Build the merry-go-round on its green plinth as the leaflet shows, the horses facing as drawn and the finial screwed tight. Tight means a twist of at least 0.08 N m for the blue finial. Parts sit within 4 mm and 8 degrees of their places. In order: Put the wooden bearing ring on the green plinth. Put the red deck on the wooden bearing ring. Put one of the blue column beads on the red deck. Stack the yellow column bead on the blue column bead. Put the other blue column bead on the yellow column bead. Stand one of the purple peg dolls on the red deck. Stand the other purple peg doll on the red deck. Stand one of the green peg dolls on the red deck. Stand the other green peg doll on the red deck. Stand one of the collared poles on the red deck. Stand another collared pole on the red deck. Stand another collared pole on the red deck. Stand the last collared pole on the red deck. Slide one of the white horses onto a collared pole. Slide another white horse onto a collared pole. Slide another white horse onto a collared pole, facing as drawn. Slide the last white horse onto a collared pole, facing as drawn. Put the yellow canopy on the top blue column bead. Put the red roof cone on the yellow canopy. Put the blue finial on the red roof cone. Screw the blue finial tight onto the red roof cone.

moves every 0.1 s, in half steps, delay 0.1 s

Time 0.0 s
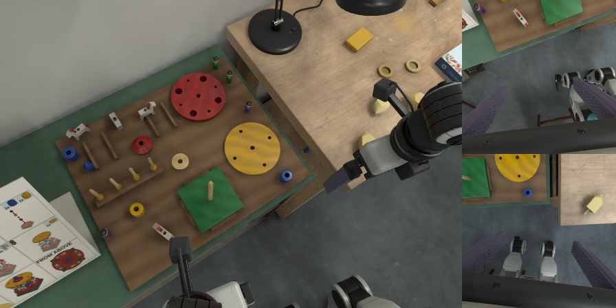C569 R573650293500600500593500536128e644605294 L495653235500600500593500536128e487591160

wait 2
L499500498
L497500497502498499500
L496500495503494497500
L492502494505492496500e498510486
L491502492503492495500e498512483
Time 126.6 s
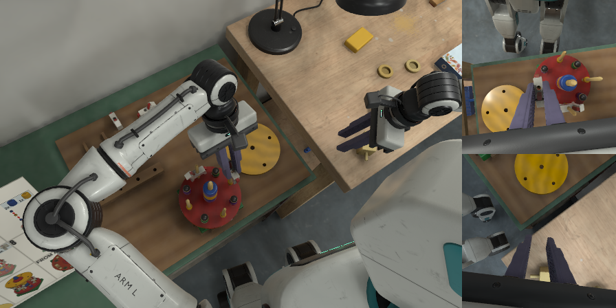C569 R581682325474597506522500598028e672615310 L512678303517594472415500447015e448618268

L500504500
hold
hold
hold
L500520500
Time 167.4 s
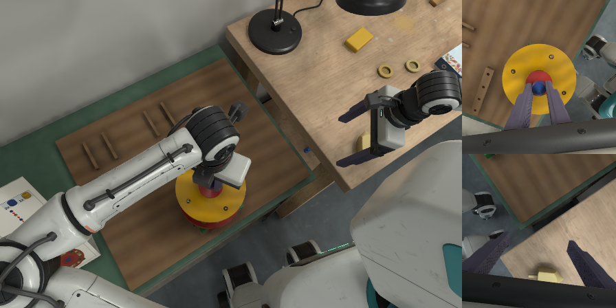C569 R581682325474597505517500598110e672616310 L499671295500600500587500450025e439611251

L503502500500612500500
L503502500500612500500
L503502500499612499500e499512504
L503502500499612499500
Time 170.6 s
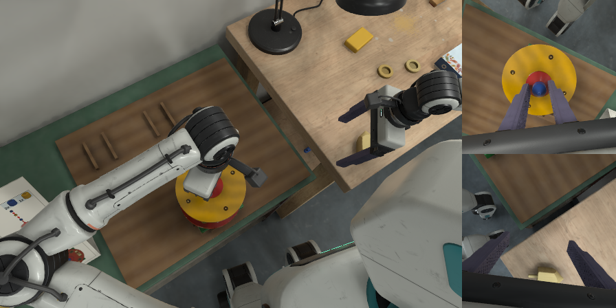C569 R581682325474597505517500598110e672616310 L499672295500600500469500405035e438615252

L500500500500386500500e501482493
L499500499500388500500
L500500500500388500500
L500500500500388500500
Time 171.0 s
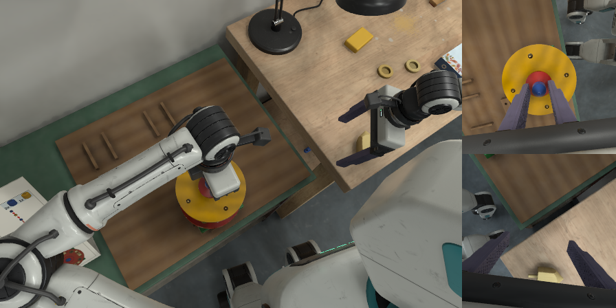C569 R581682325474597505517500598110e672616310 L499672295500600500552500414035e439612251

L500500500500388500500e504482496
L500500500500388500500
L500500500500386500500
L500500500500386500500e504480493
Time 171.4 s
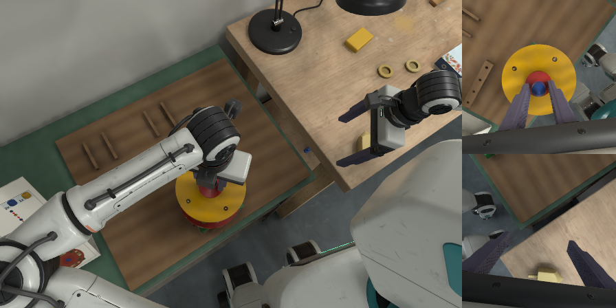C569 R581682325474597505517500598110e672616310 L499672295500600500599500483035e439609250

L500500500500388500500
L500498500500388500500
L500500500500388500500
L500500500500390500483e504482493
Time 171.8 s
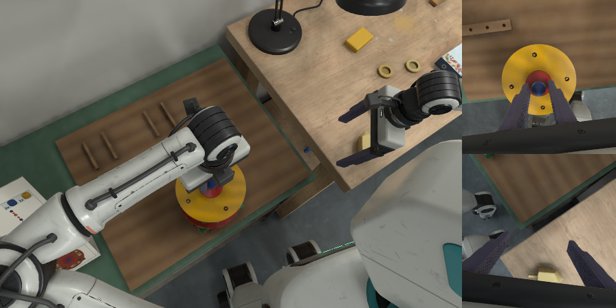C569 R581682325474597505517500598110e672616310 L499671295499600500577500564035e440605249

L500500500501404499500
L501500501501424499500
L500500500500456500500
hold
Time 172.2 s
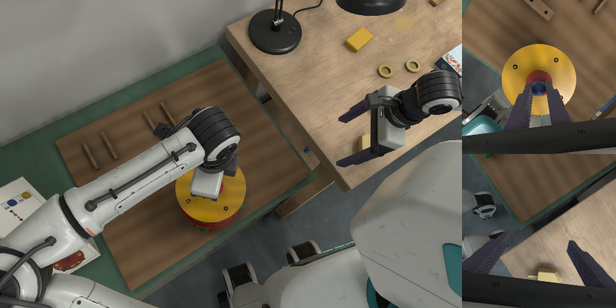C569 R581682325474597505517500598110e672616310 L499671295500600500515500599025e441602248

hold
hold
L500500500500500500490
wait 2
L500500500500532500500
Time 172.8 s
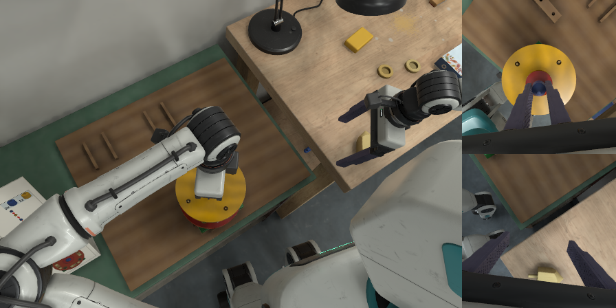C569 R581682325474597505517500598110e672616310 L499671295500600500509500600025e441602248

L500500500500566500500e497506503
L501500501500590500500
L501500501500604500500
L501500501500610500500e497516506
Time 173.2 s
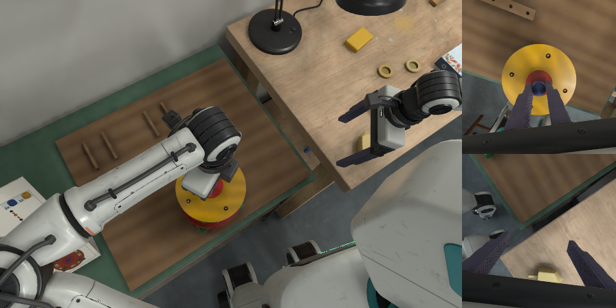C569 R581682325474597505517500598110e672616310 L499672295500600500558500581025e440604248

L501500501500612500500
L501500501500612500500
L501500501500612500500e497514506
L501502501500614500500
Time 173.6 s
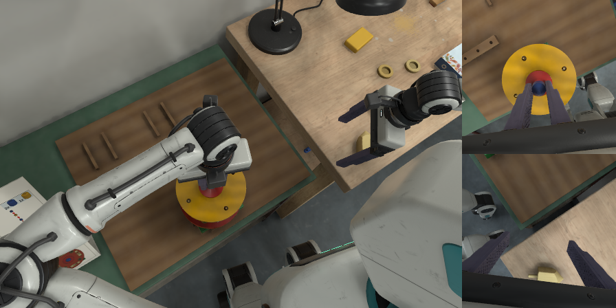C569 R581682325474597505517500598110e672616310 L499671295500600500600500510025e440608250

L501502501500614500500
L501502501500612500500e496516504
L501502501500612500500
L501502501500614500500e497512503
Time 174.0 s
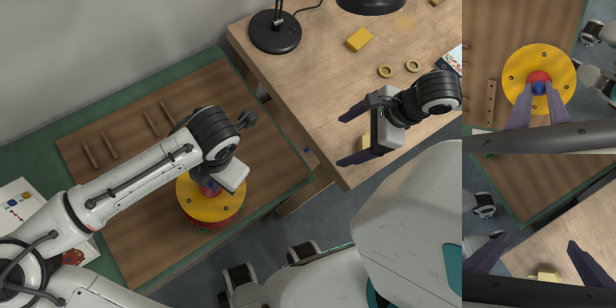C569 R581682325474597505517500598110e672616310 L499672295500600500572500431025e439611251

L501502501500614500500
L503502500501612499500
L503502500500612500500e499512504
L503500500500612500500
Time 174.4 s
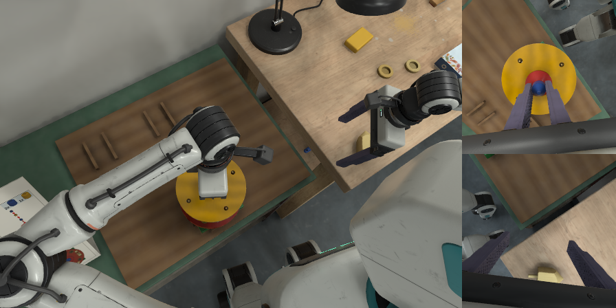C569 R581682325474597505517500598110e672616310 L499672295500600500494500400025e439614252

L503500500500614500500
L503500500499614499500
L503500500499612499500e497512503
L501500499501612499500
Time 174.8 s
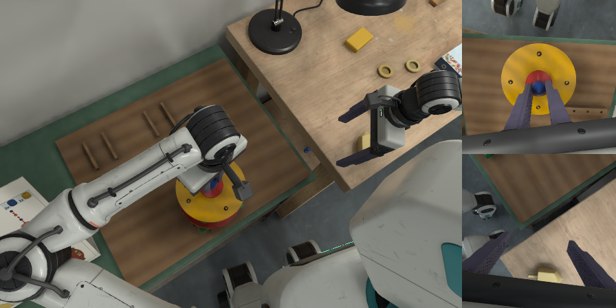C569 R581682325474597505517500598110e672616310 L499672295500600500420499440025e439618253

L501500499501614499500
L501500499499614499500e501510504
L501500499499610499500
L501500499500596500500
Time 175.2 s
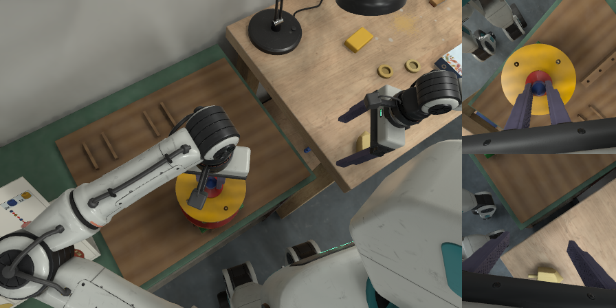C569 R581682325474597505517500598110e672617310 L499672295500600500402500521025e438620254

L501500499500576500510
L501500499500544500500
hold
hold
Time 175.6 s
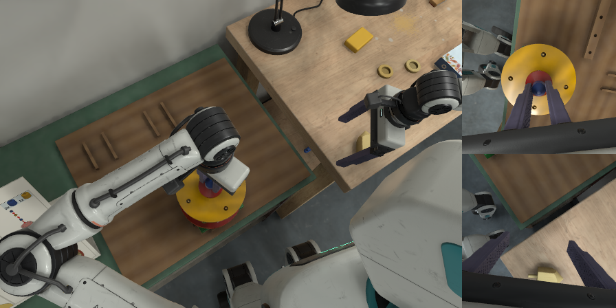C569 R581682325474597505517500598110e672617310 L499672295500600500422499563025e438623255

hold
hold
L499500501500494500500
L499500501500470500500
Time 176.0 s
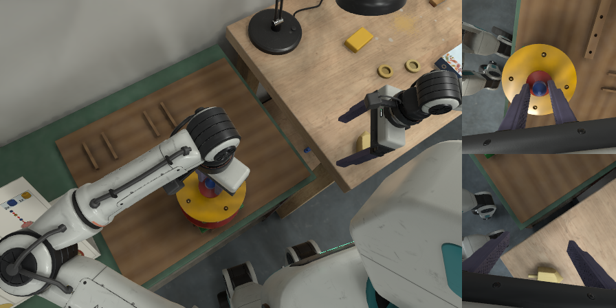C569 R581682325474597505517500598110e672617310 L500672295500600500422500562035e438623255

L500500500500438500500e499488496
L500500500500412500500
L500500500500396500500
L500500500500388500500e499484493
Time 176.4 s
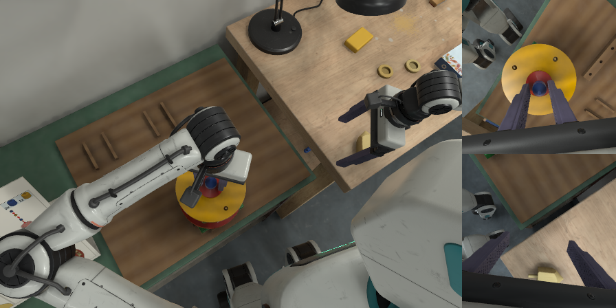C569 R581682325474597505517500598110e672616310 L499672295500600500401500515035e438621254

L500500500500386500500
L500500500500388500500
L500500500500388500500e500486494
L500500500500386500500
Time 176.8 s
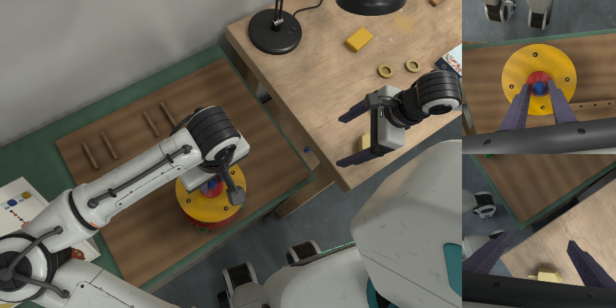C569 R581682325474597505517500598110e672616310 L499672295500600500424500435035e438618253

L500500500500386500500
L500500500500388500500e500486494
L500500500500388500500
L500500500500388500500
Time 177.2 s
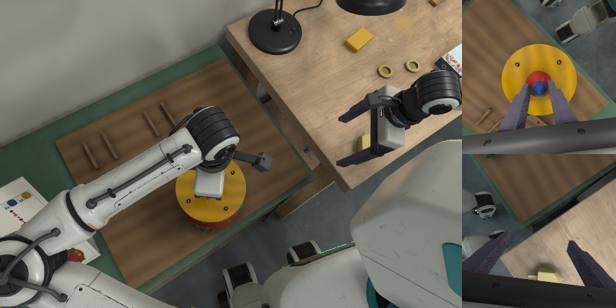C569 R581682325474597505517500598110e672616310 L499672295500600500501500400035e438615252

L500500500500388500500e501482493
L500500500500388500500
L501500499500388500500
L501500499500386500500e503482494
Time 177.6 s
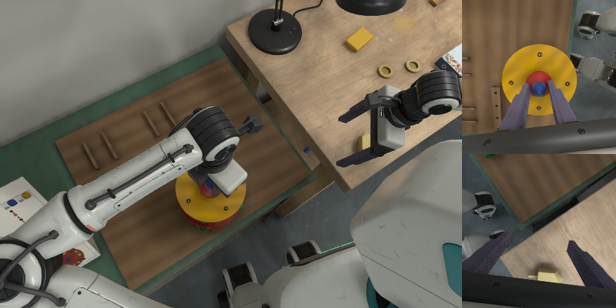C569 R581682325474597505517500598110e672616310 L499672295500600500576500435035e439612251

L500500500500386500500
L500500500500388500500
L500500500499388499500e503484494
L500500500499388499500
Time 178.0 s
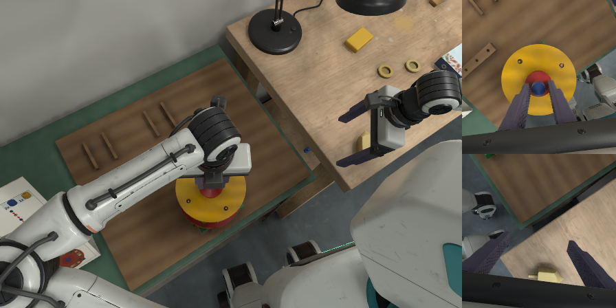C569 R581682325474597505517500598110e672616310 L500672295500600500599500516035e439608250

L500498500500388500500
L500500500500386500500e504482493
L500500500500390500483
L500500500500404500500
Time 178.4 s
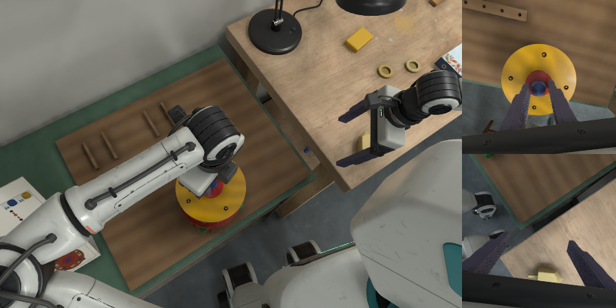C569 R581682325474597505517500598110e672616310 L499672295500600500552500585035e440604249

L500500500500424500500
L500500500500456500500
L500500500
hold
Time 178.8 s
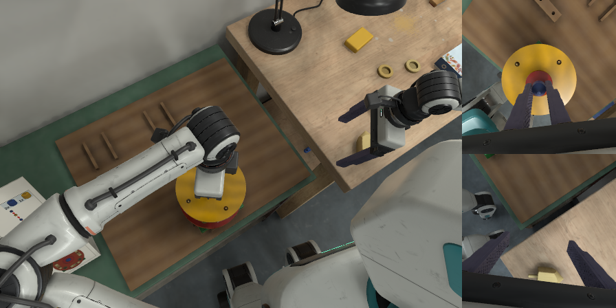C569 R581682325474597505517500598110e672616310 L499672295500600500508500600025e441602248

hold
hold
L500500500500500500490
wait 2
L500500500500532500500e501496499
L500500500500566500500
L500500500500590500500
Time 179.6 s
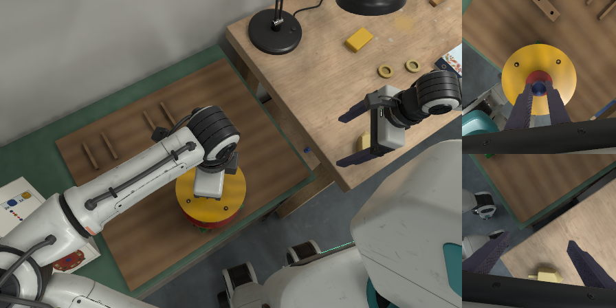C569 R581682325474597505517500598110e672616310 L499672295500600500518500598025e441602248

L500500500500604500500
L501500501500610500500
L501500501500612500500e496514504
L501500501501612499500
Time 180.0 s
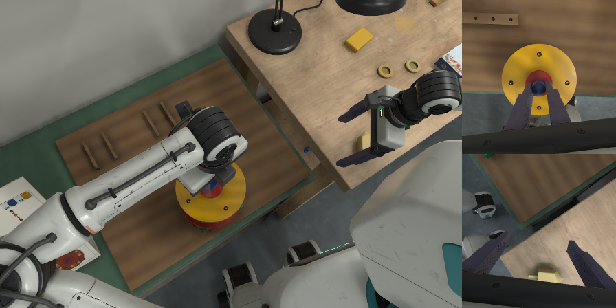C569 R581682325474597505517500598110e672616310 L499672295500600500581500559025e440606249

L501500501501614499500
L501500501500614500500e497512506
L501500501500612500500
L501500501500612500500
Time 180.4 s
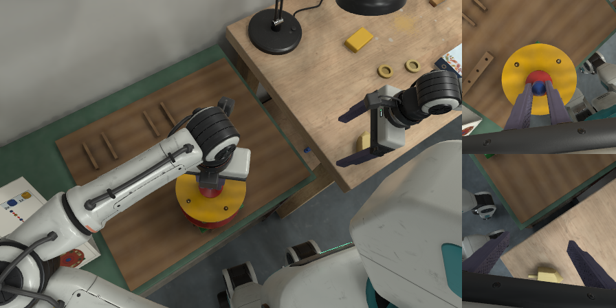C569 R581682325474597505517500598110e672616310 L499672295500600500597500477025e439609250

L501500501501614499500e497516503
L501500501500614497500
L503500500500612500500
L504500501500612500500e500510506
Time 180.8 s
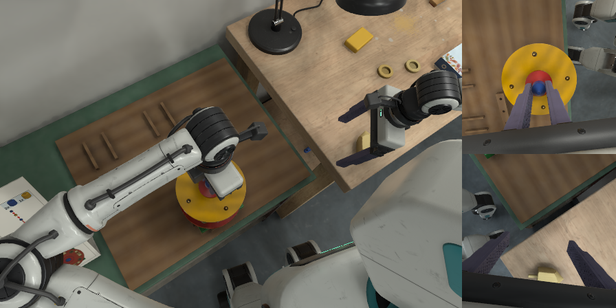C569 R581682325474597505517500598110e672616310 L499672295500600500546500411025e439613251

L503500500499614499500
L503500500499614499500
L503500500500612500500e499512504
L503500500500612500500
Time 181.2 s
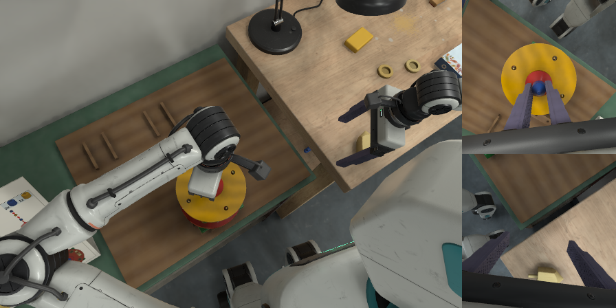C569 R581682325474597505517500598110e672616310 L499672295500600500462500407025e439616253

L501500499499612499500
L501500499499614499500e499510501
L501500499500614500500
L501500499500612500500
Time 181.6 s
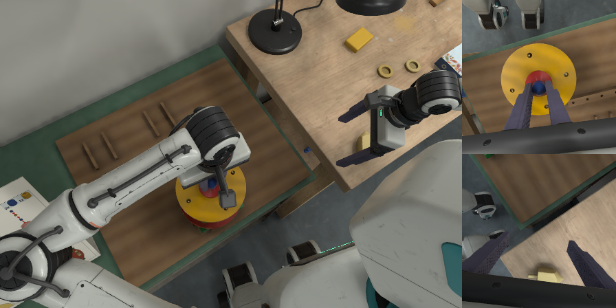C569 R581682325474597505517500598110e672616310 L499672295500600500405500468025e438619253

L501500499500610500500
L501500499500596500500e501508504
L501500499500576500510
L501500499500544500500
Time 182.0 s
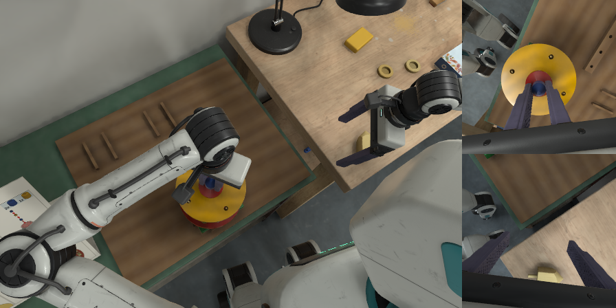C569 R581682325474597505517500598110e672616310 L499672295500600500411500546025e438622254

hold
L500500500
L500500500500494500500
L499500501500468500500
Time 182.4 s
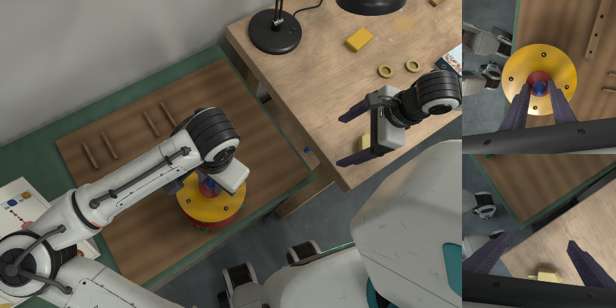C569 R581682325474597505517500598110e672616310 L500672295500600500422500563035e438622255

L500500500500438500500
L500500500500412500500e501484496
L500500500500396500500
L500498500500388500500
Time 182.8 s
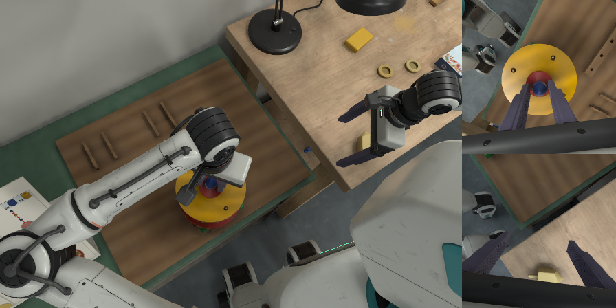C569 R581682325474597505517500598110e672617310 L500672295500600500403500525035e438621254

L500500500500388500500
L500500500500388500500e500482494
L500500500500386500500
L500500500500386500500
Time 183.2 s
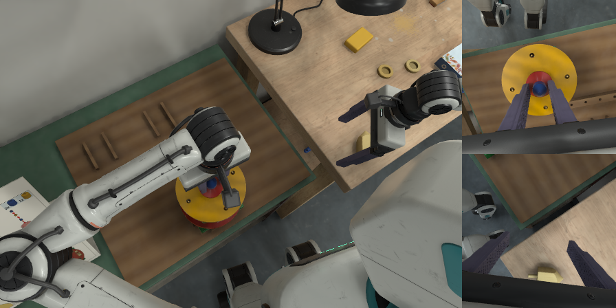C569 R581682325474597505517500598110e672616310 L500672295500600500418500443035e438618253

L500500500500388500500
L500500500500388500500e500486494
L500500500500388500500
L500500500500388500500e501482493
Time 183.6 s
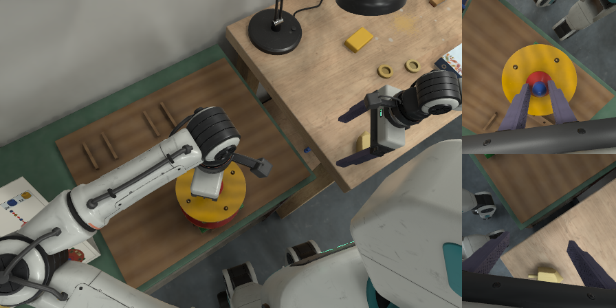C569 R581682325474597505517500598110e672616310 L500672295500600500490500401035e438615252

L500500500500388500500
L500500500500386500500
L500500500499386499500e503482494
L500500500500388500500
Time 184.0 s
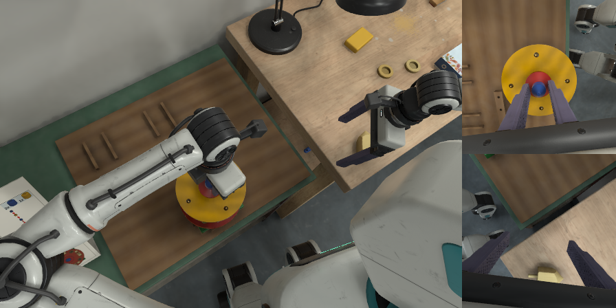C569 R581682325474597505517500598110e672617310 L500672295500600500569500428035e439612251

L500500500500388500500
L500500500500388500500
L500498500500388500500e503482494
L500500500500388500500
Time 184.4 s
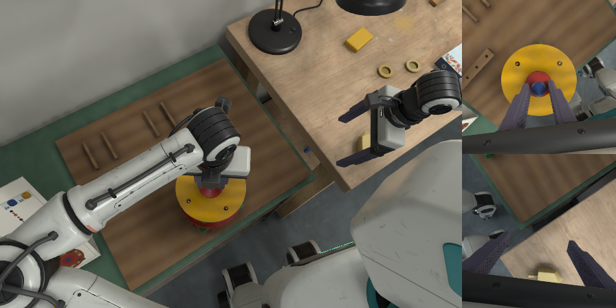C569 R581682325474597505517500598110e672616310 L499672295500600500600500505035e439609250

L500500500500386500500
L500500500500386500500e504482493
L500500500500390500483
L500500500500404500500
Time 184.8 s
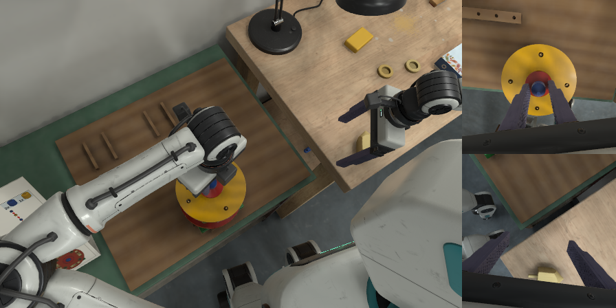C569 R581682325474597505517500598110e672616310 L499672295500600500561500579035e440605249

L500500500501424499500e503486492
L500500500501458499500
L500500500500486500500
hold
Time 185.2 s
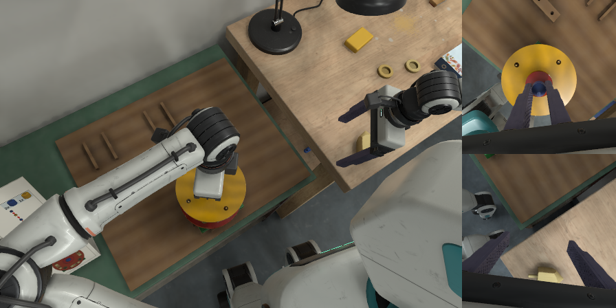C569 R581682325474597505517500598110e672616310 L499672295500600500510500600025e441602248

hold
L500500500500502500490
hold
L501500501500500500500
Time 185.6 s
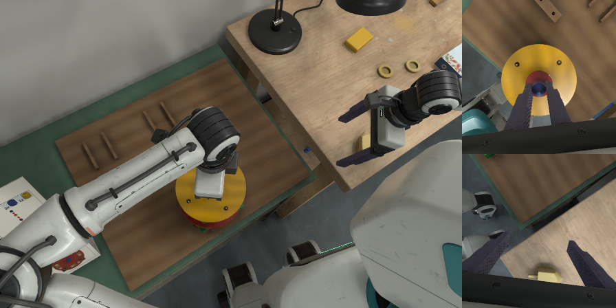C569 R581682325474597505517500598110e672616310 L499672295500600500509500600025e441602248

hold
hold
L500500500500530500500
L500500500500564500500
L500500500500590500500
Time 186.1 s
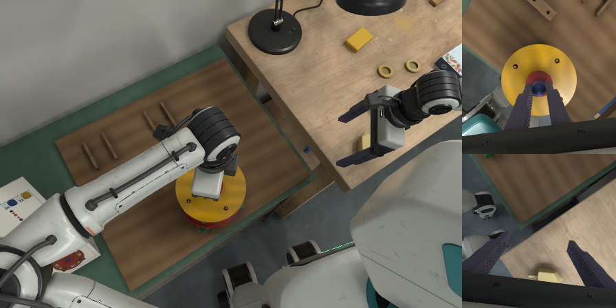C569 R581682325474597505517500598110e672616310 L499672295500600500525500597025e441602248

L501500501500606500500e496514504
L501500501500612500500
L501500501500612500500
L501500501500612500500e496514504
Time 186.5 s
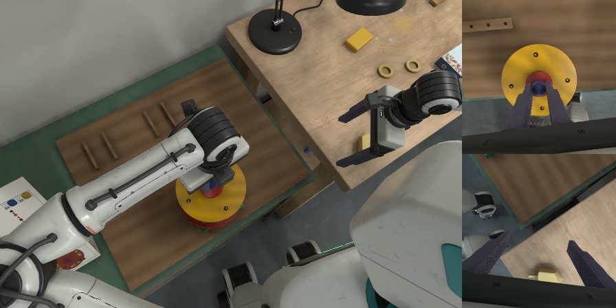C569 R581682325474597505517500598110e672617310 L499672295500600500587500550025e440606249

L500500500500612500500
L500500500500612500500
L501500501500614500500e497514506
L501500501500614500500
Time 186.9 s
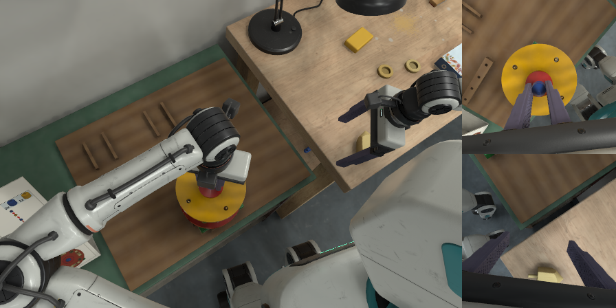C569 R581682325474597505517500598110e672616310 L499672295500600500594500467025e439610250

L501500501500612500500
L501500501500612500500e499512504
L501500501500614500500
L501500501500614500500
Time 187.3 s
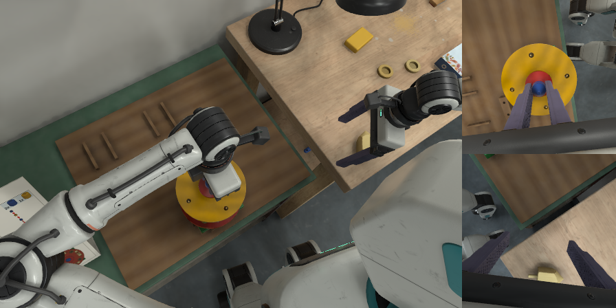C569 R581682325474597505517500598110e672616310 L499672295500600500536500407025e439613252

L503500500500612500500e499512504
L501500499500612500500
L501500499499614499500
L501500499499614499500e499514504
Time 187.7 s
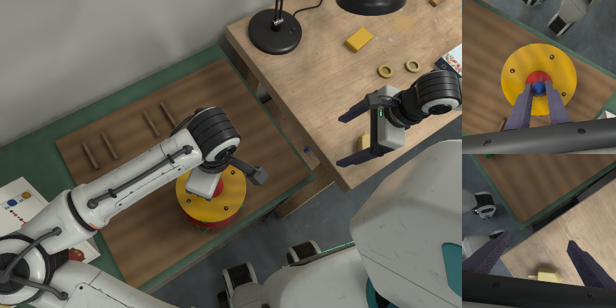C569 R581682325474597505517500598110e672616310 L499672295499600500453500412025e438616253

L501500499500612500500
L503500500500614500500
L501500501500614500500e500508503
L500500503500614500500
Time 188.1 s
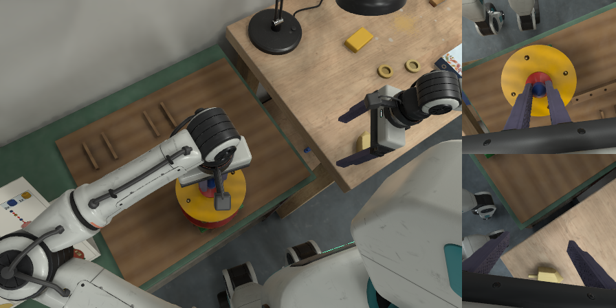C569 R581682325474597505517500598110e672616310 L499672295499600500403499478025e438620254

L501500501499612499500
L503500500499598499500
L501500499500578500510
L501500499500546500500
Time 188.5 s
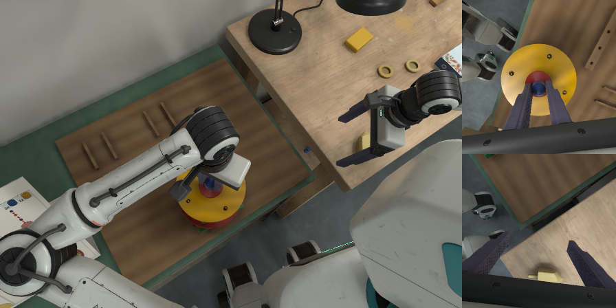C569 R581682325474597505517500598110e672616310 L499672295500600500414500552025e438622255

hold
hold
hold
hold
L500478500500500500514e501484499
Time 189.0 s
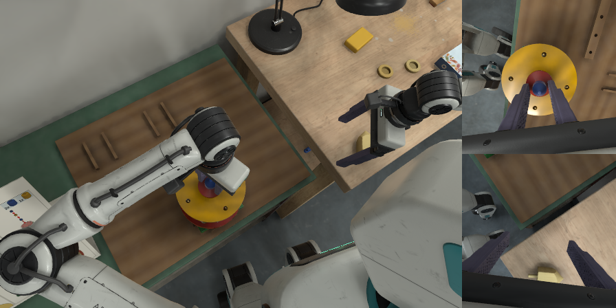C569 R581682325474597505517500598110e672616310 L499672295500600500422500563035e439623255

L499456499500498500500e501472496
L484446490500480500500
L467448482500460500500
L449466472500442500500
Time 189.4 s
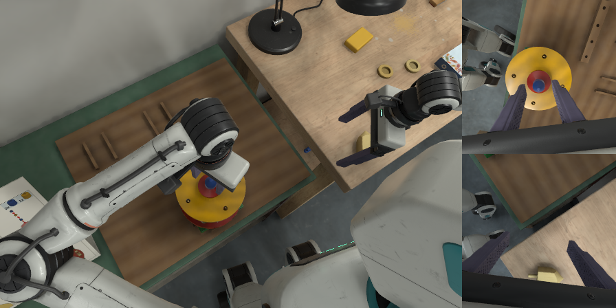C569 R581682325474597505517500598110e672617310 L497663293500600500416500554049e438619254

L439484465500430500500
L436492462500424500500
L436492462500422500500
L435492463497422500500e482504428
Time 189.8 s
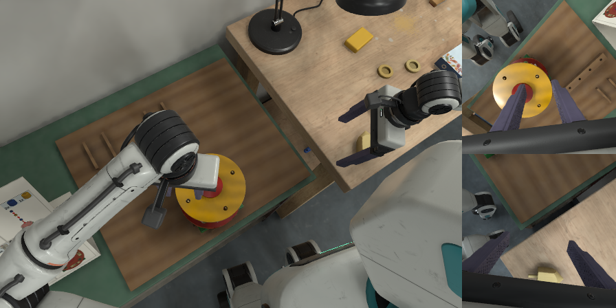C569 R581682325474597505517500598110e672617310 L484659286500600501400500503049e433618240

L439492465497426500500
L452494472499442501500
L466496480500460503500
L483496492501480501500
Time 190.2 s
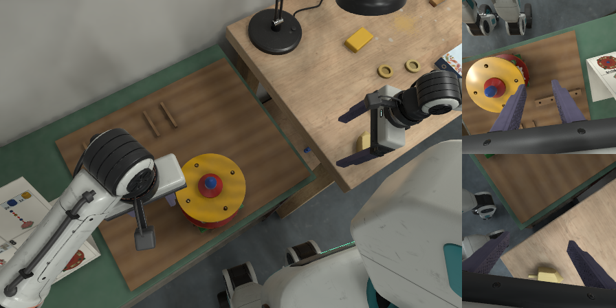C569 R581682325474597505517500598110e672616310 L472658279500600500411500455049e430620225

L494498497500494500500
hold
hold
hold
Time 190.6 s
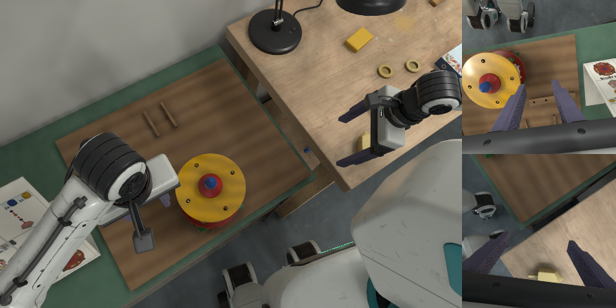C569 R581682325474597505517500598110e672616310 L471657278500600500414501450049e429621223

hold
hold
hold
hold
